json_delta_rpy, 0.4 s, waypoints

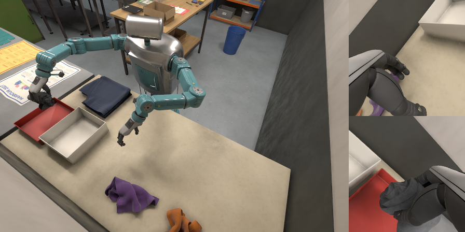R 753 -246 969, 10 0 -99, 99 4 10, 22, tips 15 27 125, 21 63 126, 4 64 126. L 660 284 948, 0 0 -100, -97 23 0, 70, tips 15 -4 125, 21 -89 126, 4 -89 125. Base. Camera 924 658 1684, -55 -28 -79, -54 84 7

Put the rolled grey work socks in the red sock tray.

{"right": {"position": {"x": 15.2, "y": -7.2, "z": -90.8}, "rotation": {"roll": -0.3, "pitch": 4.8, "yaw": -0.9}, "grip": 0.20, "thumb": {"thumb_x": 0.3, "thumb_y": 1.4, "thumb_z": -0.5}, "index": {"index_x": 0.0, "index_y": -1.1, "index_z": -0.2}, "middle": {"middle_x": 0.0, "middle_y": -0.9, "middle_z": -0.5}}, "left": {"position": {"x": -0.1, "y": -0.2, "z": 0.1}, "thumb": {"thumb_x": 0.1, "thumb_y": -0.3, "thumb_z": 0.1}, "index": {"index_x": 0.0, "index_y": -0.6, "index_z": -0.1}, "middle": {"middle_x": 0.0, "middle_y": -0.2, "middle_z": 0.0}}, "base": {"forward": 0.0, "left": -0.2, "turn_left": 0.0}}
